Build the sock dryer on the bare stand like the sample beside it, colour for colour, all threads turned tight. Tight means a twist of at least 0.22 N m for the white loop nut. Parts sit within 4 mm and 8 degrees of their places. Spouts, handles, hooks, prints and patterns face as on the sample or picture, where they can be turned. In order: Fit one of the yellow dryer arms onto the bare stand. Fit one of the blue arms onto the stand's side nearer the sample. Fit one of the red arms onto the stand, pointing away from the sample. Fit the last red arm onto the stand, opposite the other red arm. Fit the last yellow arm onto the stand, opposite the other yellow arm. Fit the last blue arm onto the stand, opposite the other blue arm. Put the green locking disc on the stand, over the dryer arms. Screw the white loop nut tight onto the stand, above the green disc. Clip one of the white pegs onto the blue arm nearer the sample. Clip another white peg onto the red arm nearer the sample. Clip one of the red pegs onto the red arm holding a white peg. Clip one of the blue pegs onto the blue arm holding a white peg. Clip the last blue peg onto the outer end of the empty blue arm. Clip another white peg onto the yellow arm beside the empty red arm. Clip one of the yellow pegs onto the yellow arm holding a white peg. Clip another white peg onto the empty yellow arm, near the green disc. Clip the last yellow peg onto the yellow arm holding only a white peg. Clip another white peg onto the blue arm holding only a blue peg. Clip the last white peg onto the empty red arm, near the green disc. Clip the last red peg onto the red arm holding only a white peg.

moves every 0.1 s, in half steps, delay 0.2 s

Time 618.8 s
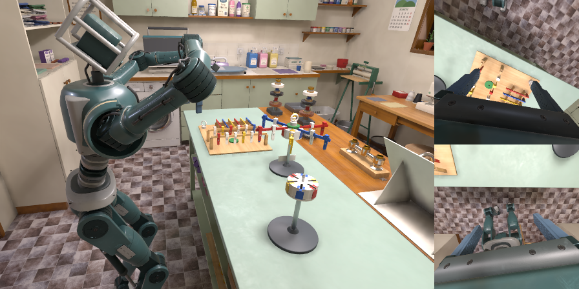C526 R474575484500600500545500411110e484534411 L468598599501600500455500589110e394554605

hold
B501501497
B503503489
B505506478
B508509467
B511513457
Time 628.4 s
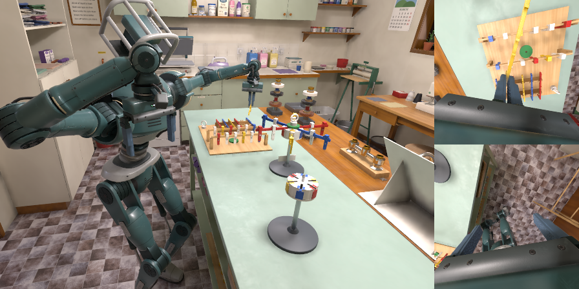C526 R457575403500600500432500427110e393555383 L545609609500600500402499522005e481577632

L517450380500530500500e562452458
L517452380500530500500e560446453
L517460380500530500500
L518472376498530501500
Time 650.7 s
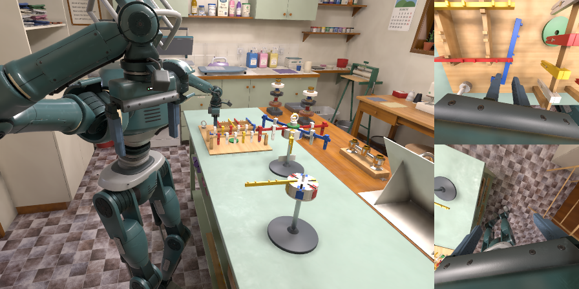C526 R465557370500600500432500427110e401537350 L494651629500600500500500400024e433562603

L497556503502500499500
L499540502e508522500
L500528500
L500518500
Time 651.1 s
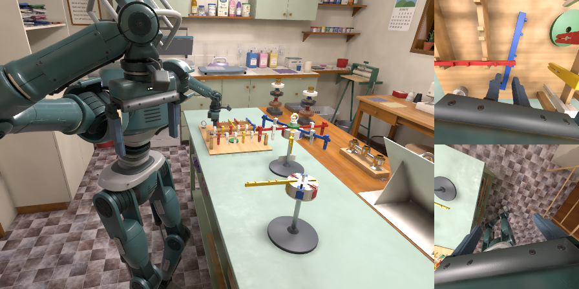C526 R465557370500600500432500427110e401537350 L494661629500600501500501400024e436566604

L500510500
hold
hold
L500500500500500500476
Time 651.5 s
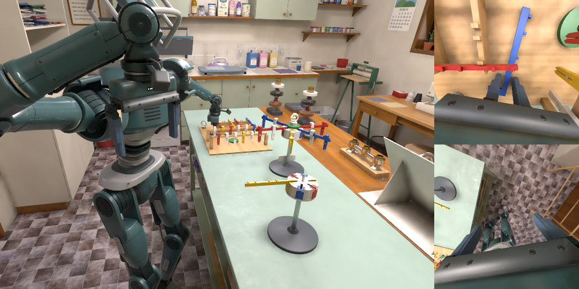C526 R465557370500600500432500427110e401537350 L494664629501600501500501400024e437568604

hold
hold
hold
hold
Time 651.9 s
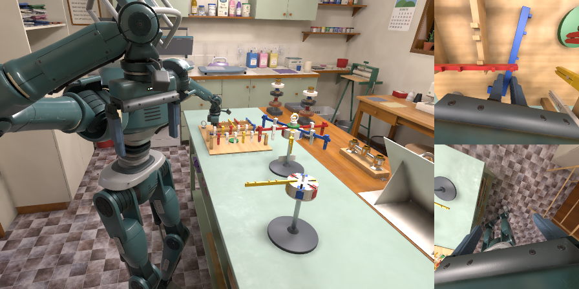C526 R465557370500600500432500427110e401537350 L494664629501600501500501400012e437568604

hold
L502492494498500501500
L503484488
L504482480
L505482476
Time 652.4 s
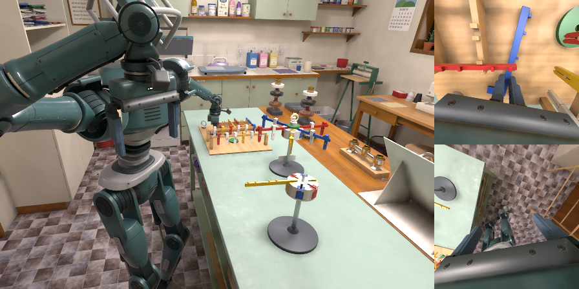C526 R465557370500600500432500427110e401537350 L494662628500600500500500400011e437567604

L504478478
L505470483
L501458490e484482497
L502446494e479484494
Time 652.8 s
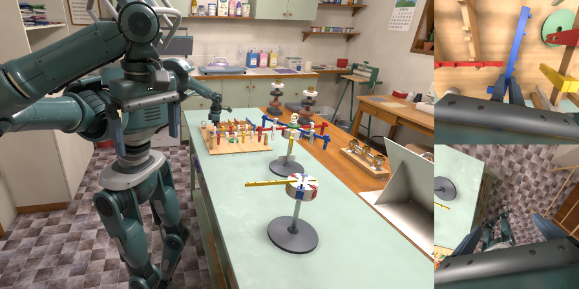C526 R465557370500600500432500427110e401537350 L495658624500600500500500400011e435563603

L501442498
L500438500
L501426496
L507406490e483472493
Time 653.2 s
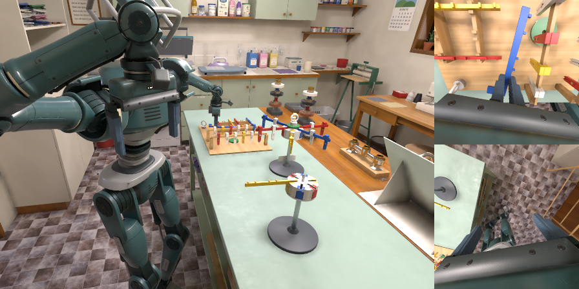C526 R465557370500600500432500427110e401536350 L495646623500600500500500400011e431559602

L522408467499504502500e491476495
L540418443498508499500
L557426421500512500500
L564426408500512500500
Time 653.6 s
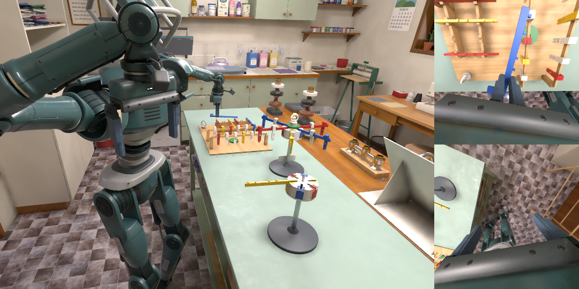C526 R464557370500600500432500427110e401537350 L499627617500600500497500400011e429553601

L566428405499514502500e550492515
L564426402498516501500e560500516
L562424402498518499500e569500514
L561428399498518499500e580504513
